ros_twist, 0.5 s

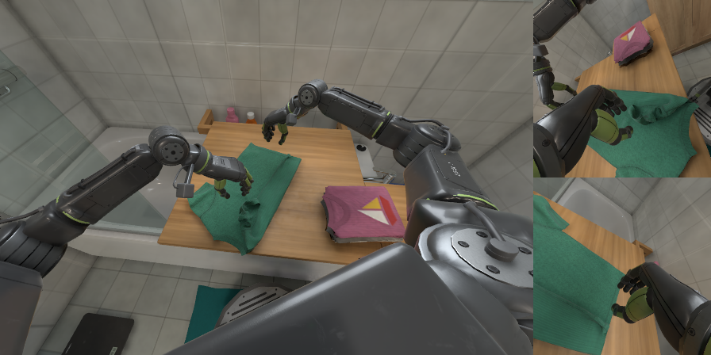R 576 -256 870, 1 -1 -100, 76 65 0, 32, tips 15 23 124, 21 70 126, 4 70 125, -12 71 122, -27 72 110. L 397 -56 880, 0 0 -100, 9 100 0, 32, tips 16 -23 124, 21 -70 125, 4 -70 125, -13 -70 122, -28 -72 109. Base. Head -22 52. Camera 93 -30 1328, 57 -23 -79, -37 -93 0

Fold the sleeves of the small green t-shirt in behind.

right_twist: {linear: {x: 0.014, y: 0.012, z: -0.002}, angular: {x: 0.00, y: 0.00, z: 0.00}}
right_gripper: {position: 0.032}
right_thumb: {thumb_x: 0.000, thumb_y: 0.000, thumb_z: 0.000}
right_index: {index_x: 0.000, index_y: 0.000, index_z: 0.000}
right_middle: {middle_x: 0.000, middle_y: 0.000, middle_z: 0.000}
right_ring: {ring_x: 0.000, ring_y: 0.000, ring_z: 0.000}
right_little: {little_x: 0.000, little_y: 0.000, little_z: 0.000}
left_twist: {linear: {x: -0.006, y: -0.010, z: -0.002}, angular: {x: 0.01, y: 0.00, z: 0.41}}
left_gripper: {position: 0.022}
left_thumb: {thumb_x: 0.000, thumb_y: -0.019, thumb_z: -0.004}
left_index: {index_x: -0.001, index_y: 0.009, index_z: -0.002}
left_middle: {middle_x: 0.001, middle_y: 0.006, middle_z: -0.002}
left_ring: {ring_x: 0.000, ring_y: 0.006, ring_z: 0.000}
left_little: {little_x: 0.000, little_y: 0.006, little_z: 0.000}
cmd_vel: {linear: {x: 0.000, y: 0.000}, angular: {z: 0.000}}
head: {pan: 0.00, tilt: 0.00}
